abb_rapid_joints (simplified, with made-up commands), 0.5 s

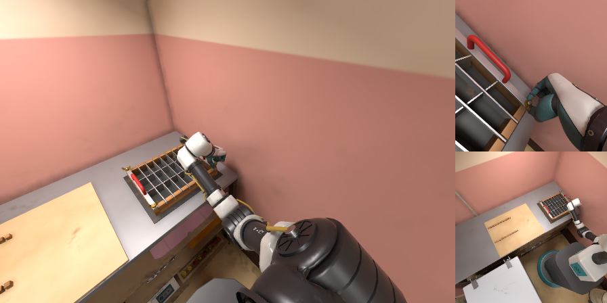R joints 30 16 86 -22 -101 64, 507 -434 77, 0 0 -100, 23 -97 0, 1, tips 8 36 123, 17 58 125, 7 45 63, -10 43 56, -22 42 51. Torso joints 358. Base. Head -45 38. Camera 69 -65 629, 53 -56 -64, -71 -70 2
MoveAbsJ [29.9,15.6,86.3,-21.6,-101.2,64.1], v10, fine, tool0;
g_MoveTo 0.9;
Set_thumb [7.6,35.7,122.6];
Set_index [17.4,58.3,124.8];
Set_middle [6.6,44.8,62.6];
Set_ring [-10.5,42.5,56.0];
Set_little [-21.9,42.0,50.8];
Set_torso [357.5];
Set_base [0.0,0.0,0.0];
Set_head [-45.5,38.1];

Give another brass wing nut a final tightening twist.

MoveAbsJ [26.2,18.8,92.1,-13.7,-97.0,53.7], v80, fine, tool0;
g_MoveTo 8.0;
Set_thumb [5.2,30.2,122.1];
Set_index [17.3,64.3,124.4];
Set_middle [6.6,44.8,63.0];
Set_ring [-9.9,42.0,56.4];
Set_little [-21.3,41.3,51.1];
Set_base [0.0,0.1,0.0];
